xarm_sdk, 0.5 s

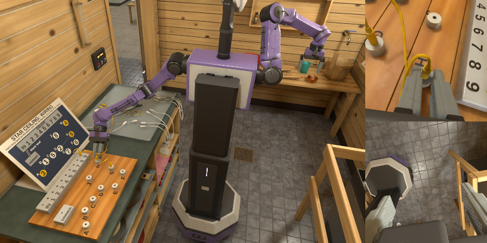R 348 -472 361, 0 0 -100, 0 -100 0, 94. L -364 559 67, -72 -14 -68, -19 98 0, 16. Base. Camera -1139 -112 1023, 76 20 -62, 26 -96 1
right.set_servo_cartesian([348.0, -472.2, 360.8, 180.0, 0.0, 0.0])
right.set_gripper_position(850)
left.set_servo_cartesian([-363.9, 559.2, 67.1, -179.9, -47.3, -168.9])
left.set_gripper_position(148)
base.move(0.0, 0.0, 0.0)

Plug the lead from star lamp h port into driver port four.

right.set_servo_cartesian([348.3, -472.3, 360.6, 180.0, 0.0, 0.0])
left.set_servo_cartesian([-306.9, 569.5, 120.6, -179.9, -47.3, -168.9])
left.set_gripper_position(211)
